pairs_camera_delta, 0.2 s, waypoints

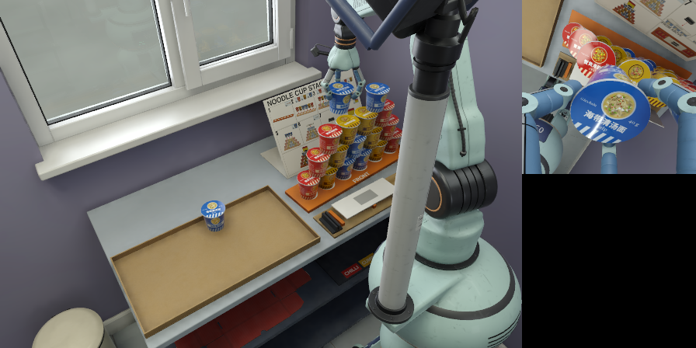R 244 -252 1266, 4 76 65, 85 -37 38, 69, tips 0 -41 146, 38 21 146, -37 21 147. Base. Camera 1014, -4 -76 -65

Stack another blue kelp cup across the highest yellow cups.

position x=+39 y=-33 z=+13 rotation rx=+0.3 ry=-1.7 rz=-1.9 grip=-14 thumb thumb_x=+0 thumb_y=+9 thumb_z=-2 index index_x=-13 index_y=-7 index_z=-3 middle middle_x=+13 middle_y=-6 middle_z=-2 | base forward=+0 left=+0 turn_left=+0.0
